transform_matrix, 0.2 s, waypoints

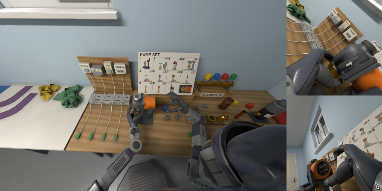R 421 -264 201, 27 96 0, 68 -19 71, 89, tips 15 -5 124, 24 99 125, 6 98 126, -10 40 66, -21 39 59. L 472 -77 137, 70 -71 0, -71 -70 0, 60, tips 15 -9 125, 24 -85 126, 6 -84 126, -10 -40 64, -22 -40 57. Base. Head -14 49. Camera 107 -21 694, 64 -16 -75, -25 -97 0
right matrix: -0.682 0.681 0.266 0.421 0.187 -0.190 0.964 -0.264 0.707 0.707 0.003 0.201; gripper: 0.089; thumb: 0.015 -0.005 0.124; index: 0.024 0.099 0.125; middle: 0.006 0.098 0.126; ring: -0.010 0.040 0.066; little: -0.021 0.039 0.059
left matrix: -0.001 -0.709 0.705 0.472 0.000 -0.705 -0.709 -0.077 1.000 -0.001 0.001 0.137; gripper: 0.060; thumb: 0.015 -0.009 0.125; index: 0.024 -0.085 0.126; middle: 0.006 -0.084 0.126; ring: -0.010 -0.040 0.064; little: -0.022 -0.040 0.057
base: 0.000 0.000 0.000
head: -0.251 0.851

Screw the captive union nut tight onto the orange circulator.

right matrix: -0.682 0.681 0.266 0.422 0.187 -0.190 0.964 -0.263 0.707 0.707 0.003 0.201; gripper: 0.088; index: 0.024 0.098 0.125
left matrix: 0.001 -0.859 0.513 0.472 0.000 -0.513 -0.859 -0.077 1.000 0.001 -0.001 0.137; gripper: 0.059; thumb: 0.015 -0.010 0.125; index: 0.024 -0.084 0.126; ring: -0.010 -0.040 0.066; little: -0.022 -0.040 0.058
